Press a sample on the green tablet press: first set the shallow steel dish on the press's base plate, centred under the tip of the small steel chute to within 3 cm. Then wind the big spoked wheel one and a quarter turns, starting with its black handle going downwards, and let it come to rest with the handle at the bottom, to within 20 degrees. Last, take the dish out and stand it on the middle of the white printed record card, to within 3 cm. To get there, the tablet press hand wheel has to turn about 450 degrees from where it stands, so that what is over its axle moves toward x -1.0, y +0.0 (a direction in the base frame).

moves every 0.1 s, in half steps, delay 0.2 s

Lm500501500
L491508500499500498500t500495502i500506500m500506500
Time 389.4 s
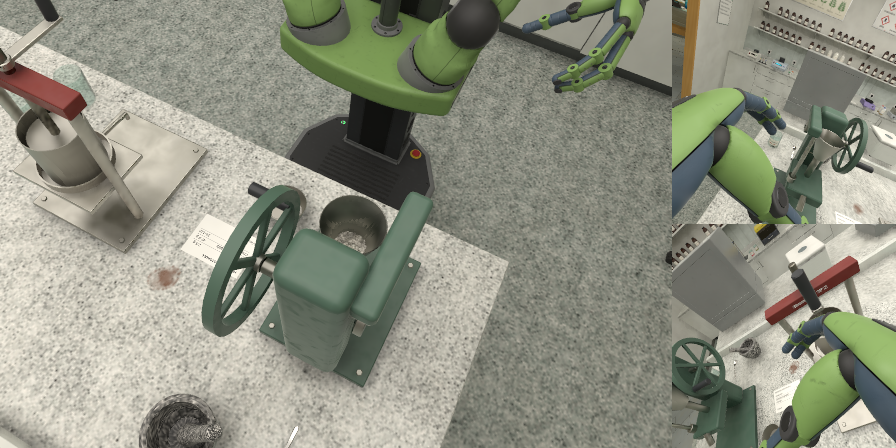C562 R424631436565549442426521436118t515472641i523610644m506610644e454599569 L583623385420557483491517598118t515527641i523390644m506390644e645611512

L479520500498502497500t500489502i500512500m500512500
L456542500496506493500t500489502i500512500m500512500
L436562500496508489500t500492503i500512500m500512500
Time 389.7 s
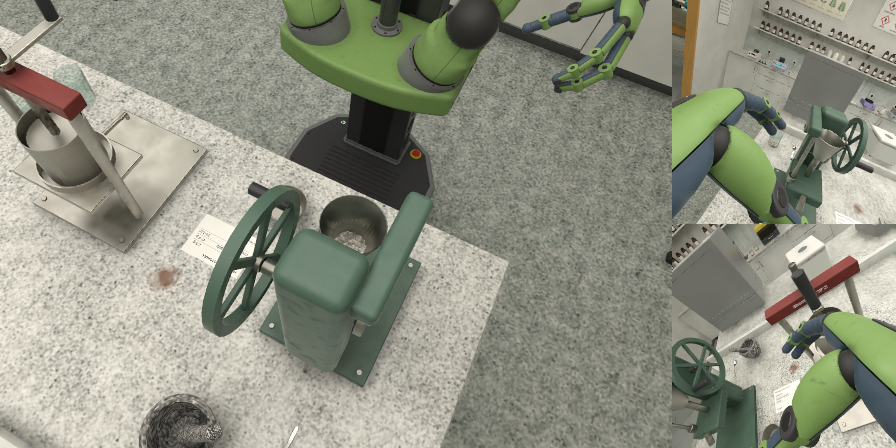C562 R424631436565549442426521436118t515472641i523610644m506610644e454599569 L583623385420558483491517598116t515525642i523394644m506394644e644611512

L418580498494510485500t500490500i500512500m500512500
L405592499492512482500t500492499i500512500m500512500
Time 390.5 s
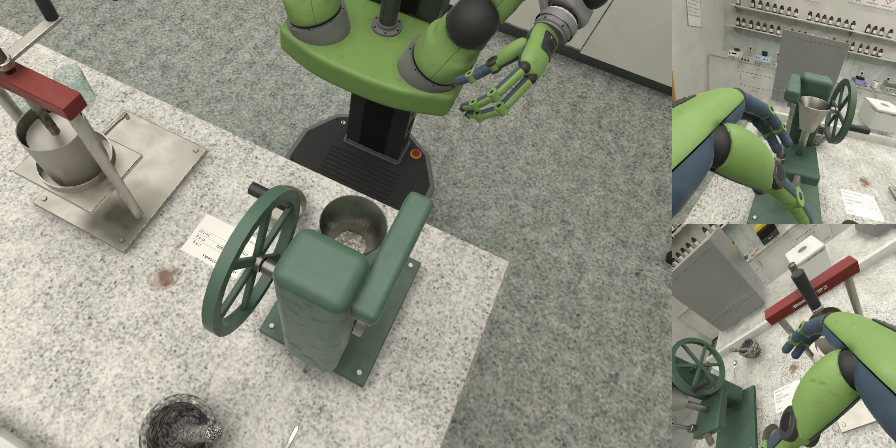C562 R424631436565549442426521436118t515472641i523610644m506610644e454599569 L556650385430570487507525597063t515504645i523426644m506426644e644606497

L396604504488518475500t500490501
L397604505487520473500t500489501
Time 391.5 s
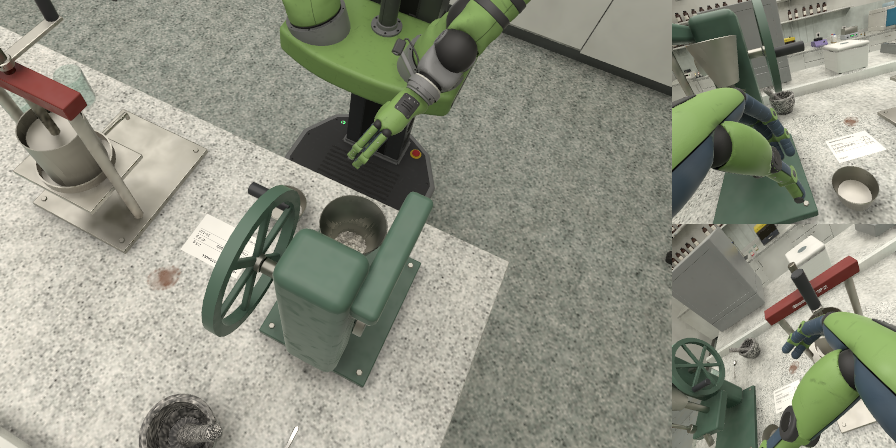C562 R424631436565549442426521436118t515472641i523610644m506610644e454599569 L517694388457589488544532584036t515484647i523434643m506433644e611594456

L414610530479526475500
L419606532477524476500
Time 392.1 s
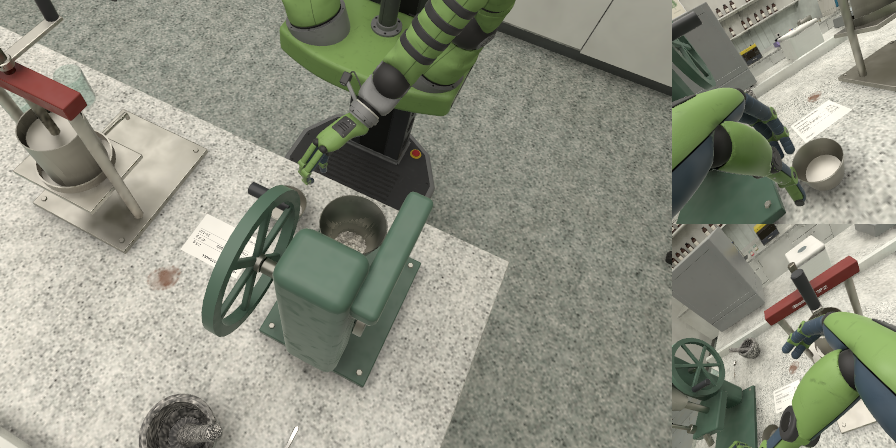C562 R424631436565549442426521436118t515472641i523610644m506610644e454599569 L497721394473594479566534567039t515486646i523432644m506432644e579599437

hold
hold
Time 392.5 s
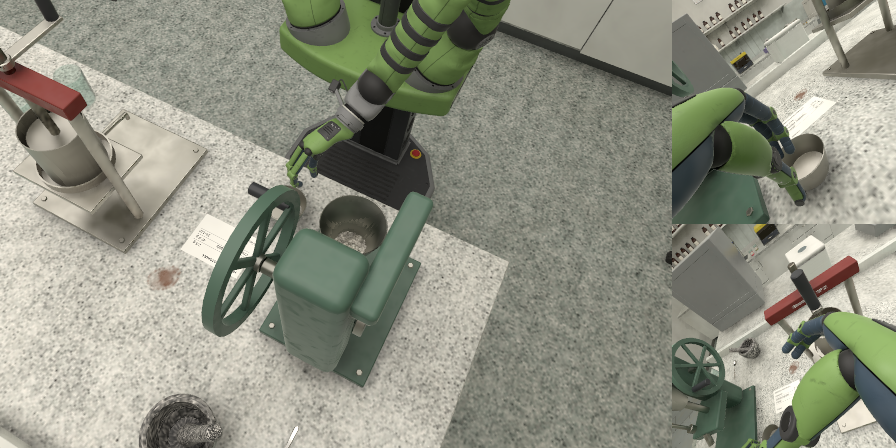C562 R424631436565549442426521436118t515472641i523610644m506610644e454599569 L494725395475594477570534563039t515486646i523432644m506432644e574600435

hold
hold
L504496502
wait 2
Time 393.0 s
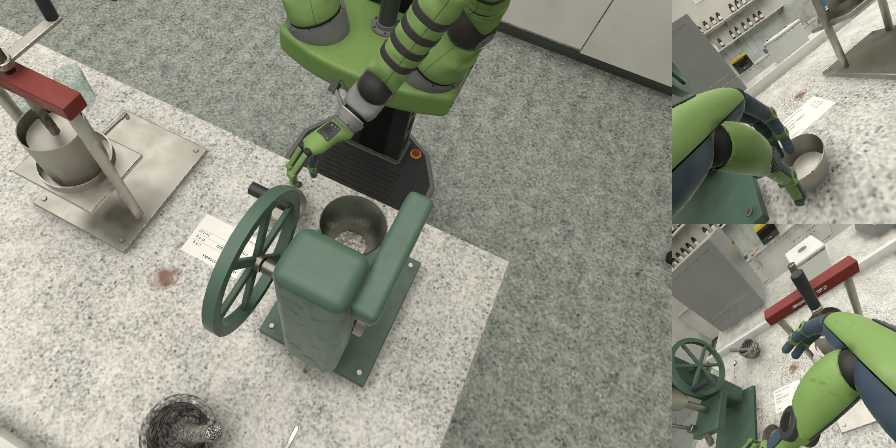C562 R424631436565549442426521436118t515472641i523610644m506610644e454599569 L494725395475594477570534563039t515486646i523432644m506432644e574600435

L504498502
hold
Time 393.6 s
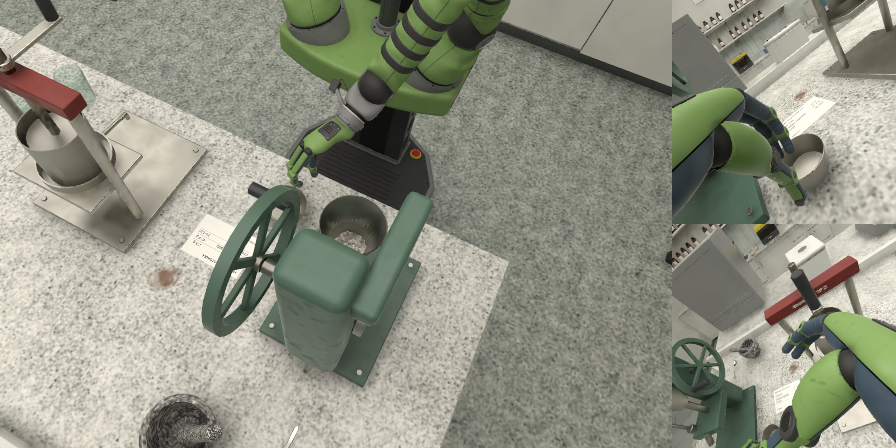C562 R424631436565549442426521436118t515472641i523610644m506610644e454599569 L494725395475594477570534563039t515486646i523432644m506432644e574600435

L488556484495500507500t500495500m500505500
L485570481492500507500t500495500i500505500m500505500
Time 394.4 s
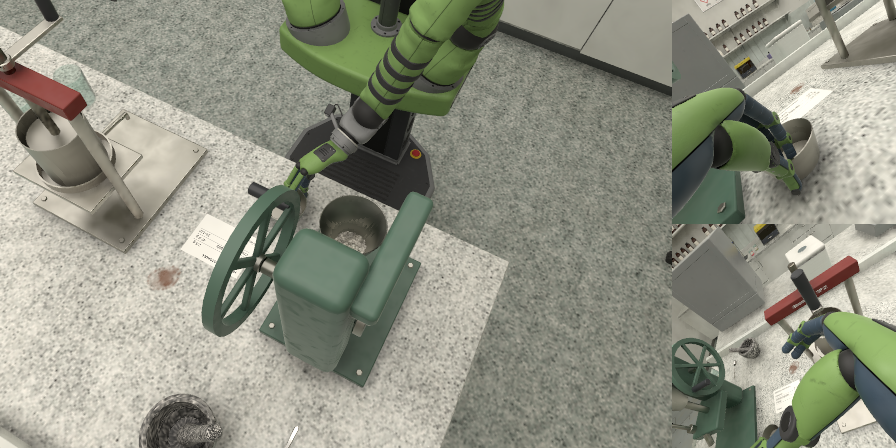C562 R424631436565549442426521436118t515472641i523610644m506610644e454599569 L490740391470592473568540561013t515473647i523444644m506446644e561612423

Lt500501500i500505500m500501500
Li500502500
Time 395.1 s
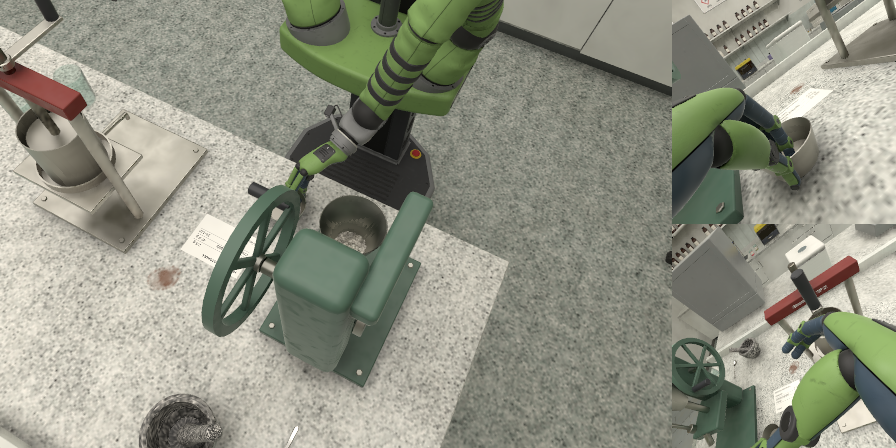C562 R424631436565549442426521436118t515472641i523610644m506610644e454599569 L490740391470591473568541561002t515465646i523449644m507449644e561612423

Lt501479497i497516493m499512495
Lt502476496i497517491m499513494
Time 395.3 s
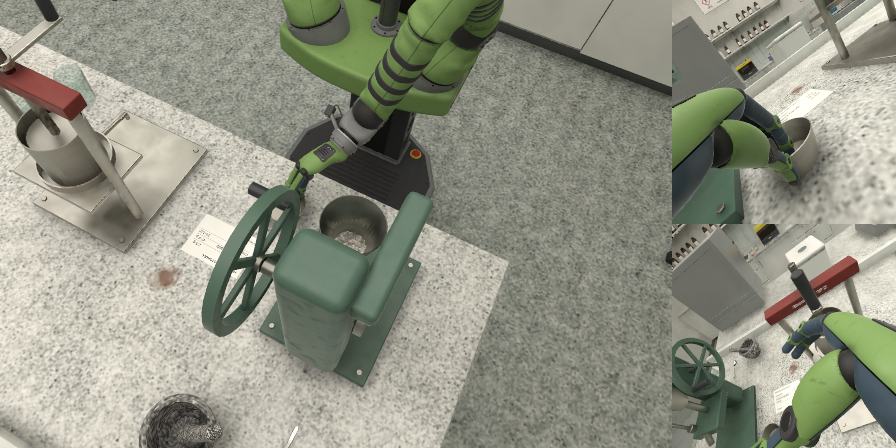C562 R424631436565549442426521436118t515472641i523610644m506610644e454599569 L490740391470591472568541561000t515464646i523449644m506449644e561612423

hold
hold
L504484502498500501500i496517492
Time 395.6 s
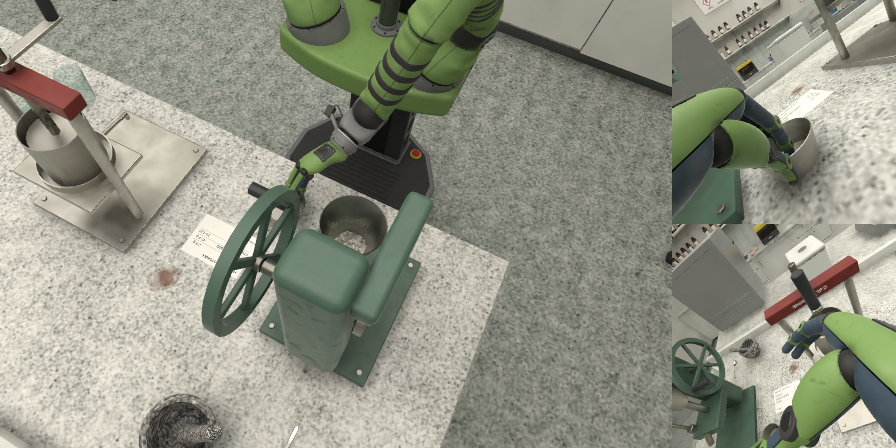C562 R424631436565549442426521436118t515472641i523610644m506610644e454599569 L490740391469591472567541561000t515464647i524450643m506449644e561612423

L505464502496500505500
L520442491493498508500
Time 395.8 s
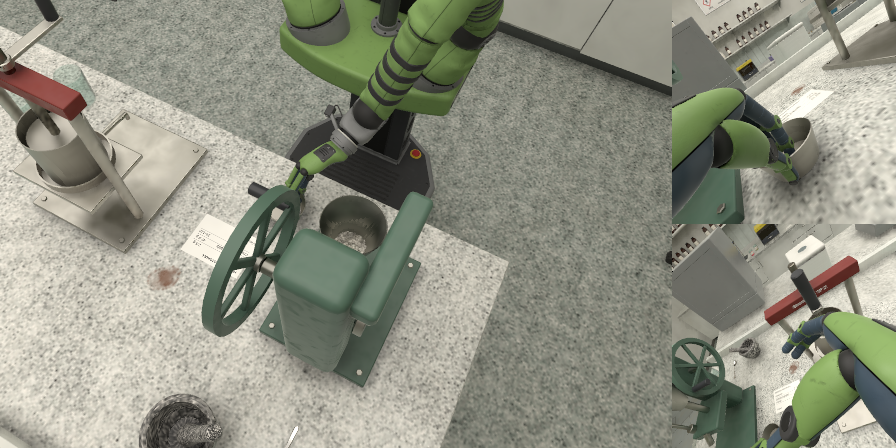C562 R424631436565549442426521436118t515472641i523610644m506610644e454599569 L490739391469591472567542561000t515464647i523450643m506449644e561612423

L541430475492492509500t502483498i497512494m500510495
L569444452493486508500t502485498i498510495m500509495
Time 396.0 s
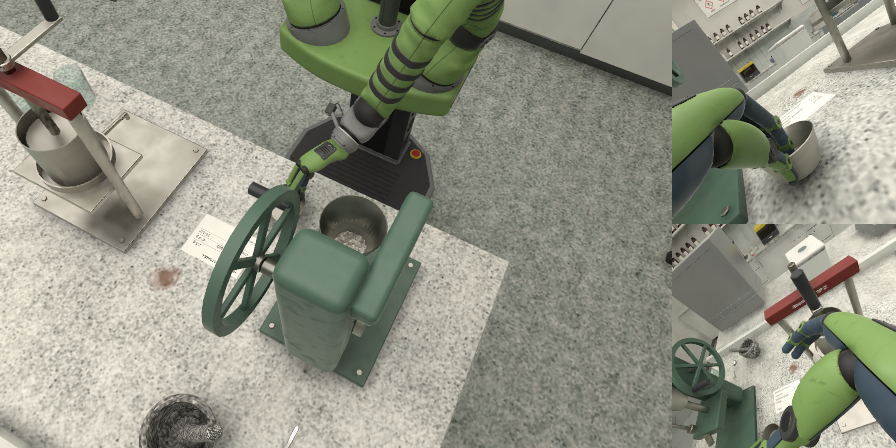C562 R424631436565549442426521436118t515472641i523610644m506610644e454599569 L491735391468590470567544560000t514465646i523451643m506450644e564610425

L593468433496480505500t502483498i498511495
L612490425497476502500t502480498i498513494m499510495
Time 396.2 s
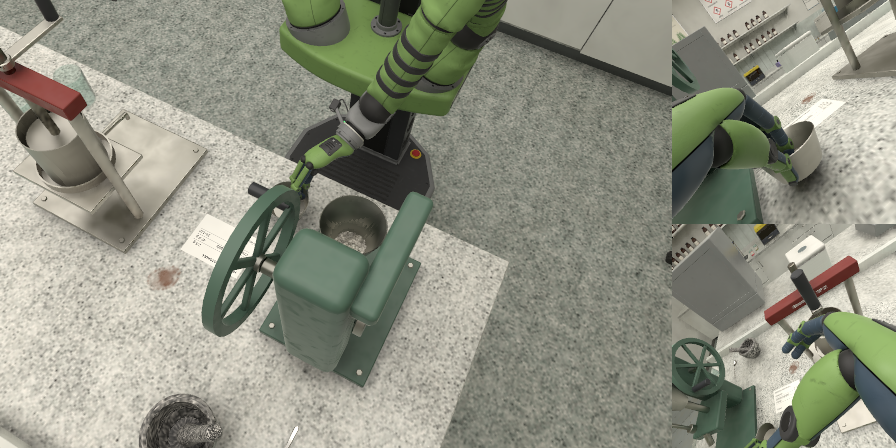C562 R424631436565549442426521436118t515472641i523610644m506610644e454599569 L495730387466588467563547561000t514465646i522451643m507450644e569607426

L620500423498474501500t503476497i497514493m499511494
L623502426498474501500t503475496i497515492
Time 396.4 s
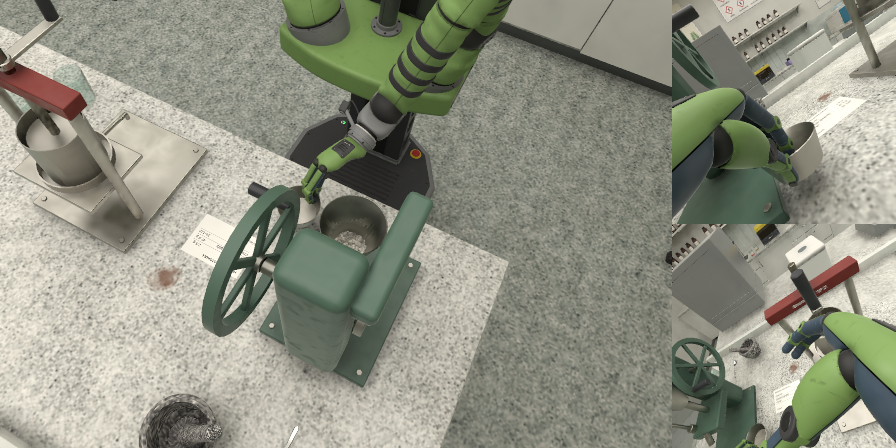C562 R424631436565549442426521436118t515472641i523610644m506610644e454599569 L503729381468588465559548565000t514465646i523451643m507450644e575606426

L623502428498476501500m499512494
L617504434498478501500t503479497i497513494m499511494
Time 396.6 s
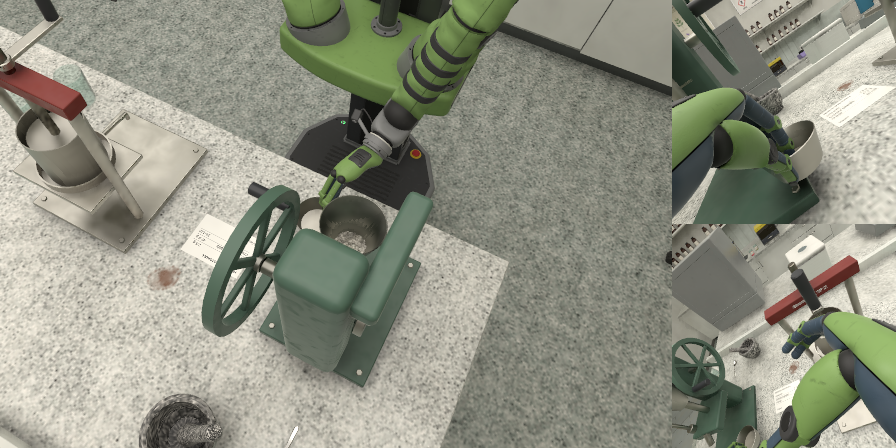C562 R424631436565549442426521436118t515472641i523610644m506610644e454599569 L513729375470588462554548569000t514465647i523451643m507450644e580606425

L604508441498482501500t502485498i497509496m499510495
L578516456498486501500
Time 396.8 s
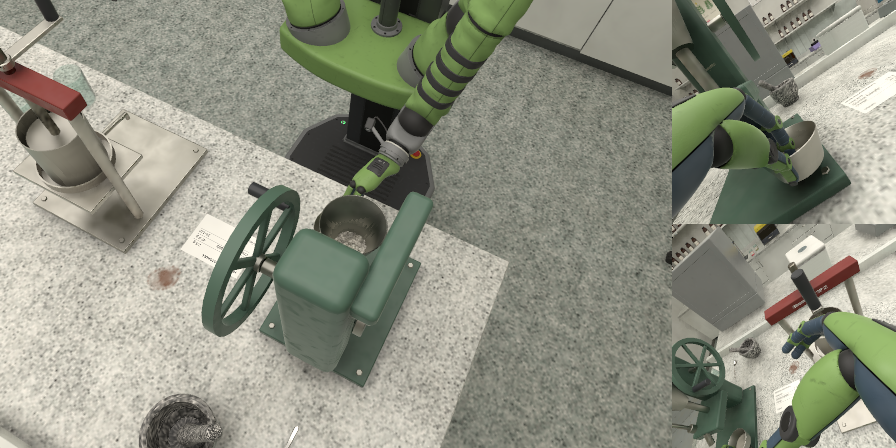C562 R424631436565549442426521436118t515472641i523610644m506610644e454599569 L523729369472587460549549572000t514465646i524451643m507449645e584606424

L551526473t502483498i497511495
L525528488t503479497i497512494m499510494
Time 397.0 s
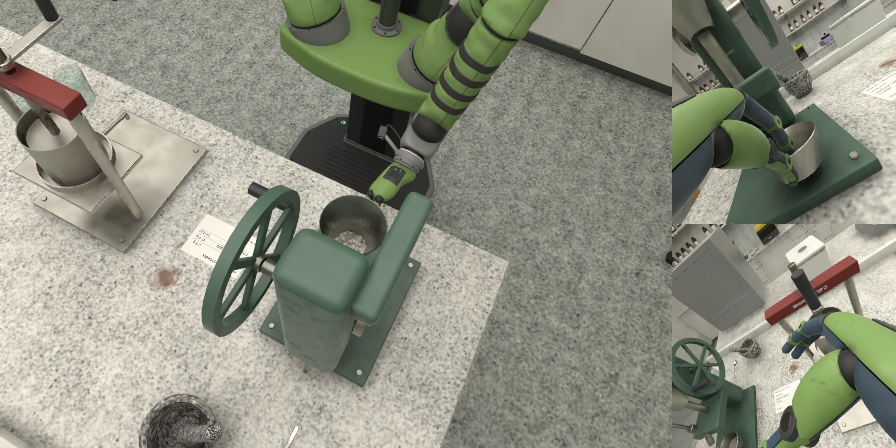C562 R424631436565549442426521436118t515472641i523610644m506610644e454599569 L530730365474587458546549574000t514466646i523451643m507450645e588606423

L510526497t503476497i497514493m499511494
L504514500500498500500t503475496
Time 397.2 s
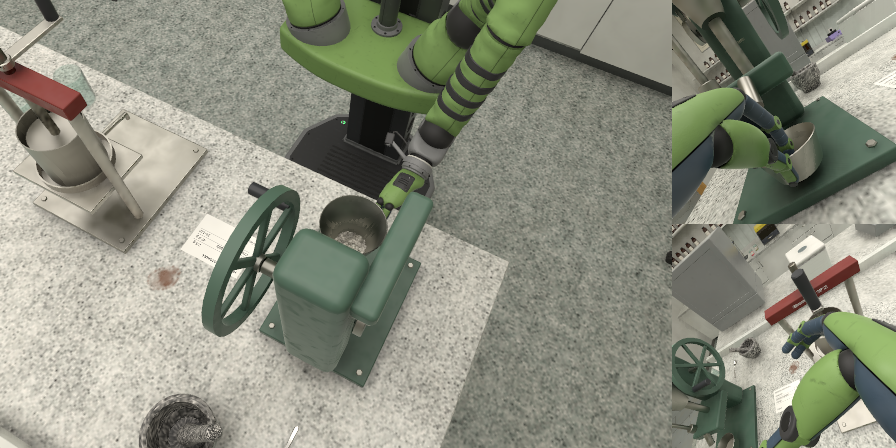C562 R424631436565549442426521436118t515472641i523610644m506610644e454599569 L533733363474587458545549574000t514465646i522451643m507450644e588608421

hold
L501502502m498512493
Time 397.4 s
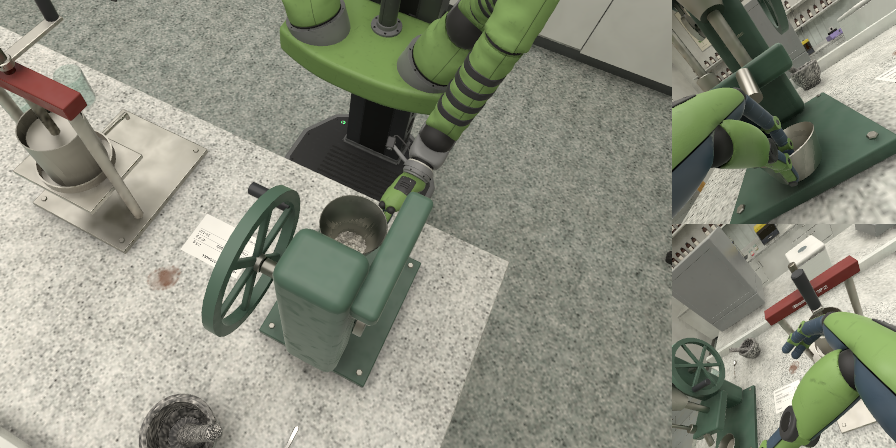C562 R424631436565549442426521436118t515472641i523610644m506610644e454599569 L533734363475587458545549575000t514465646i522451643m507450644e587609419

hold
hold
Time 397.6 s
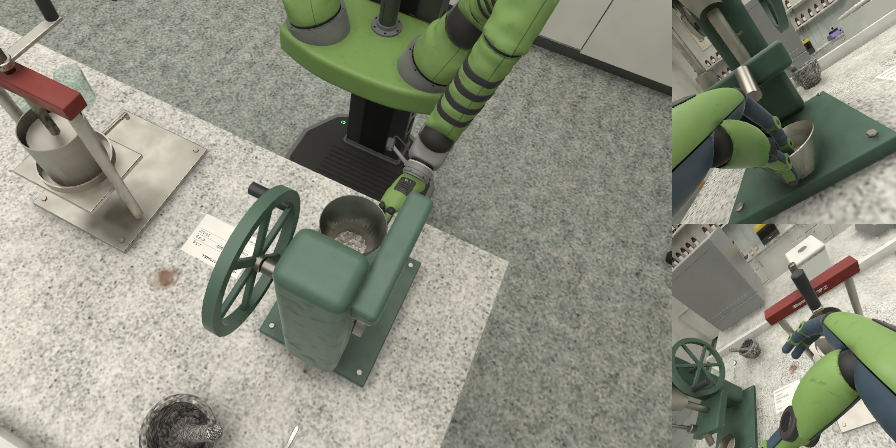C562 R424631436565549442426521436118t515472641i523610644m506610644e454599569 L533735363475587457544550575000t514465646i522451643m507450644e587610419

hold
Lt502488499i499508497m500506497
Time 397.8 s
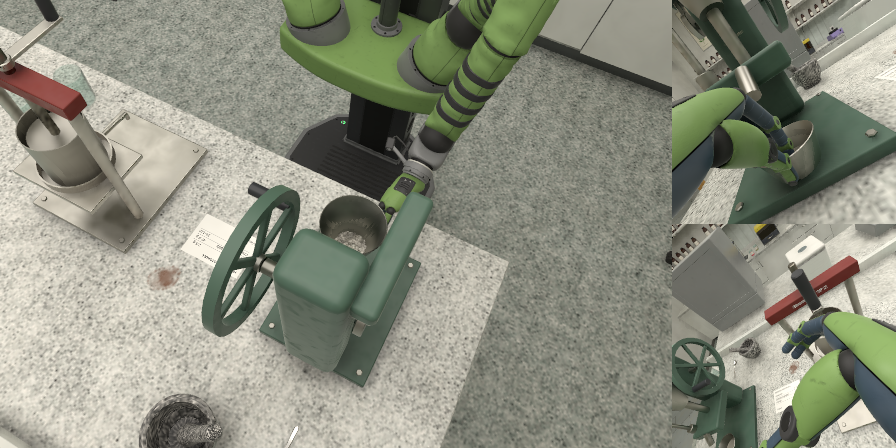C562 R424631436565549442426521436118t515472641i523610644m506610644e454599569 L533735363475587457544550575000t514465646i522451643m505450644e586610419

Lt501500500i500501500m501500500
Lt500501500i500499500m500499500
Lt500501500i500499499m500499499
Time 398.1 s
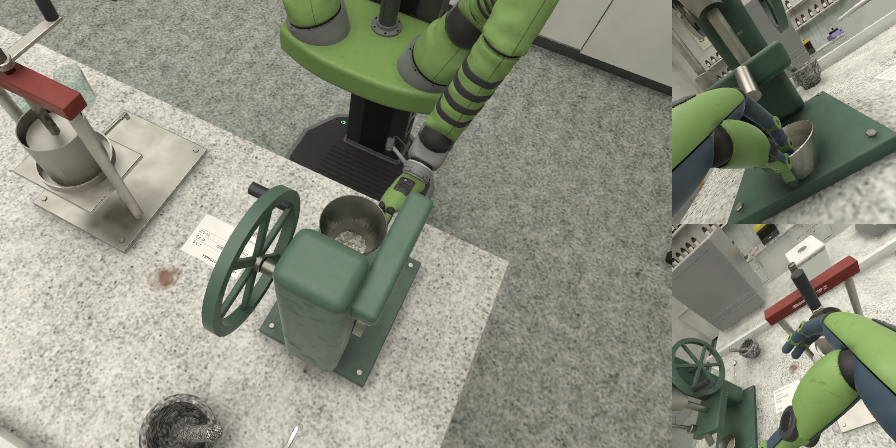C562 R424631436565549442426521436118t515472641i523610644m506610644e454599569 L533735363475587457544550575001t514466646i523450644m506449645e586610419

Lt500502500i500498499m499498499
Lt500503500i500498499m500498499
Lt500510501i500491500m500492500
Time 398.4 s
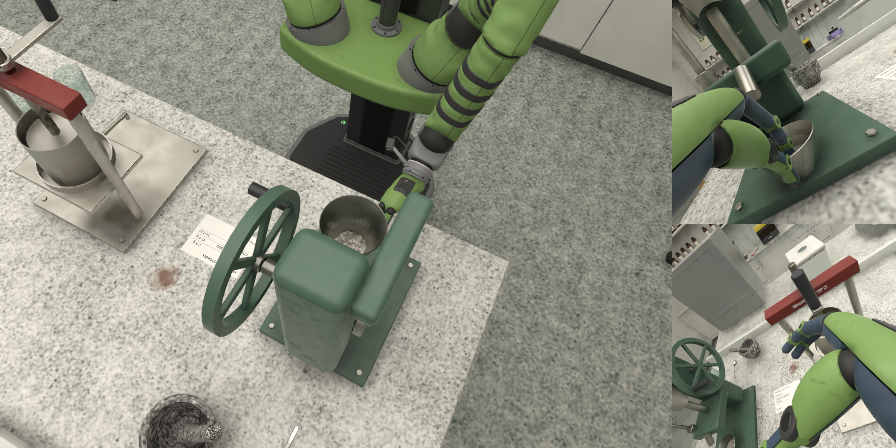C562 R424631436565549442426521436118t515472641i523610644m506610644e454599569 L533735363475587458544549575004t514467646i523448644m506447645e586610419

Lt500518500i500486500m500488499
Lt500518500i500486501m500487500
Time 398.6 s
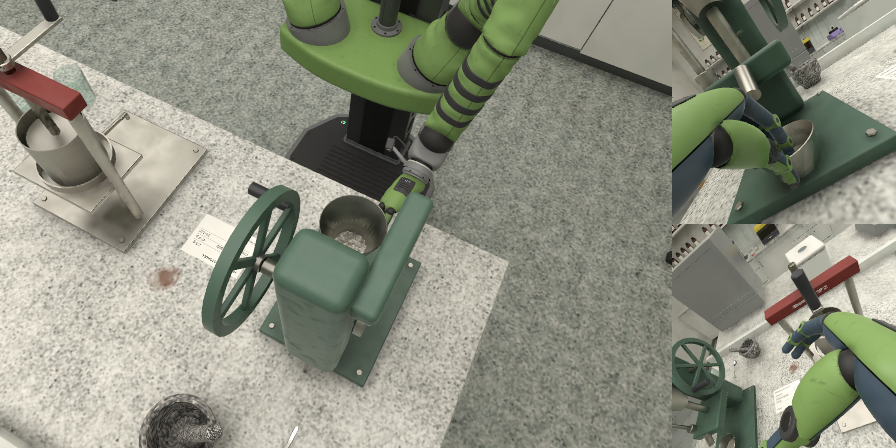C562 R424631436565549442426521436118t515472641i523610644m506610644e454599569 L533735363475587458544549575008t514469646i523447643m505446644e586610419

Lt501510500i500492501
Li500497500
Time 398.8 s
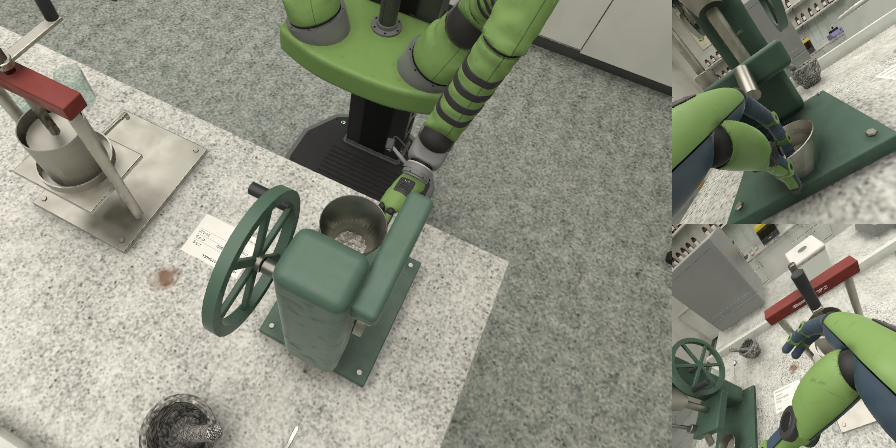C562 R424631436565549442426521436118t515472641i523610644m506610644e454599569 L533735363475587458544549575029t514481647i523437643m505437644e586610419

hold
hold
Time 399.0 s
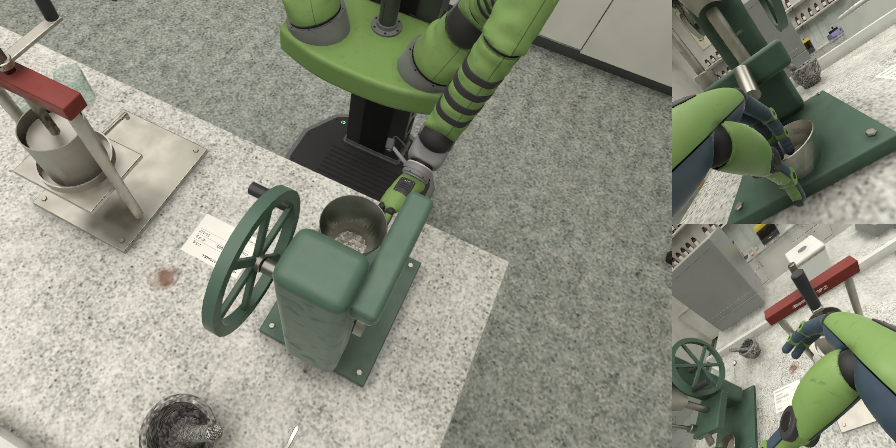C562 R424631436565549442426521436118t515472641i523610644m506610644e454599569 L533735363475587458544549575040t515487647i523432644m506432644e586610419

hold
L501496502
hold
L503486505
L508472509502500499500
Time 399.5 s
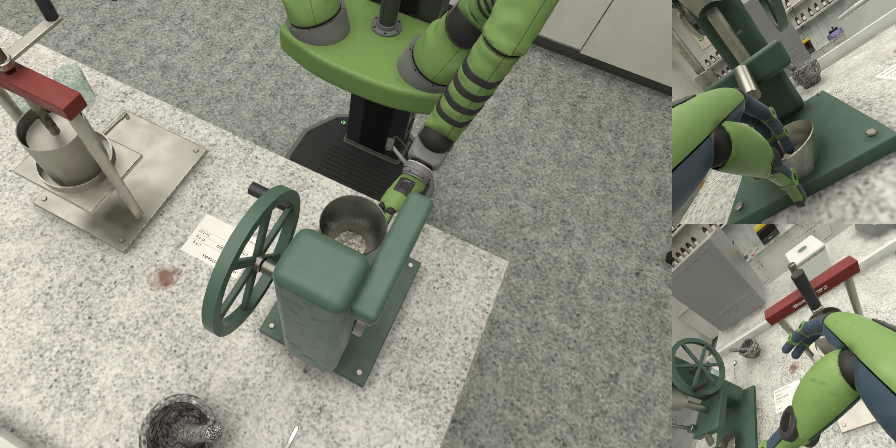C562 R424631436565549442426521436118t515472641i523610644m506610644e454599569 L533735363475587458544549575040t515487647i523431644m506431644e586609419

L501448513503500498500
L488426519
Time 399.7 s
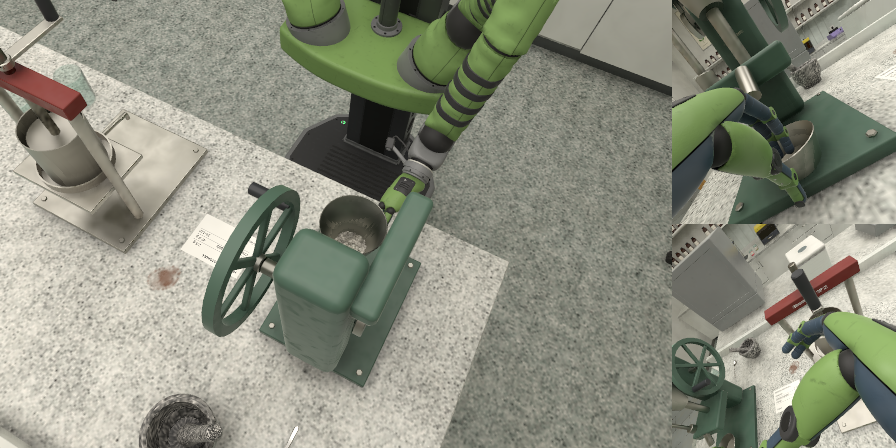C562 R424631436565549442426521436118t515472641i523610644m506610644e454599569 L533734363475587458544549575040t515487647i523431644m506431644e587608421

L462412522497498499500
L432404522490496503500m501499500
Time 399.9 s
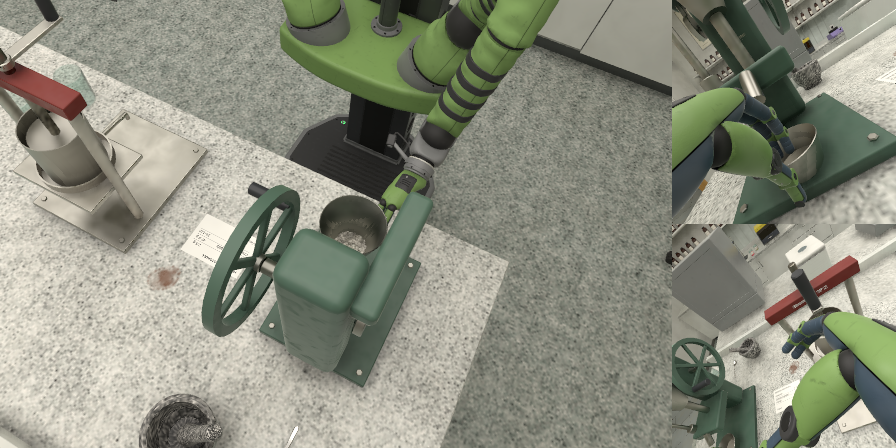C562 R424631436565549442426521436118t515472641i523610644m506610644e454599569 L534730364476588459544548576040t515487647i523431644m505432644e590605426

L410402519486496503500
L400402515482494505500m501493501
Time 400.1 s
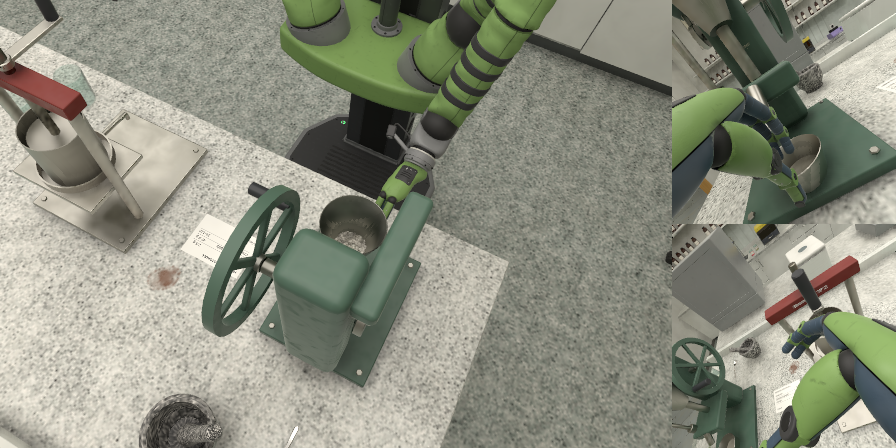C562 R424631436565549442426521436118t515472641i523610644m506610644e454599569 L531723366476587458544549576038t515487647i523431644m505436643e592601432

L403402516483492507500m500498500
L409400517480492509500
